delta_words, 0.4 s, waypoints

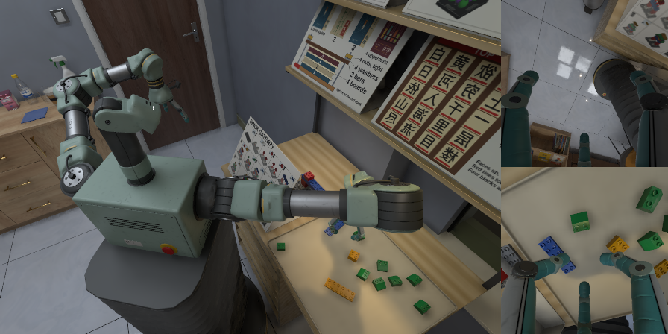R 279 866 534, 1 100 -1, -43 -1 -90, 54, tips 0 -34 146, 31 18 146, -30 17 147. L -392 608 939, 0 100 0, 98 0 -20, 142, tips 0 82 147, 71 -41 147, -71 -41 147. Base. Camera 944, -5 70 71, 100 8 0

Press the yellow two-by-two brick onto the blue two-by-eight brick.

R right 24 down 28 near 67 tipaway 1 cw 10t500500500i500500500m500500500 L right 0 B500500500
